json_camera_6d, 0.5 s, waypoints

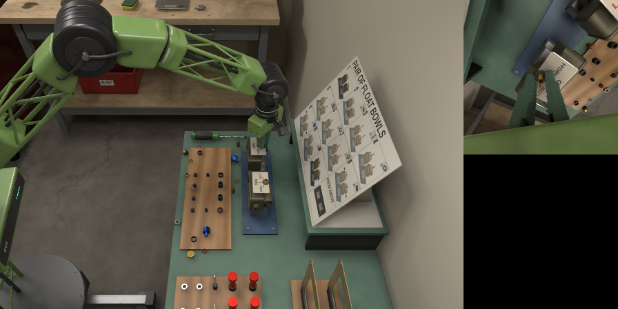R 98 -28 1170, -1 67 74, -65 56 -51, 16. Base. Camera 1866, 1 -67 -75
{"arm": {"position": [0.098, -0.028, 1.170], "rotation": [0.757, 0.491, -0.432, -0.654, 0.556, -0.513], "gripper": 0.016}, "base": [0.000, 0.000, 0.000]}

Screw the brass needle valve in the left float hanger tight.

{"arm": {"position": [0.098, -0.028, 1.170], "rotation": [0.999, -0.024, 0.031, 0.038, 0.740, -0.671], "gripper": 0.016}, "base": [0.000, 0.000, 0.000]}
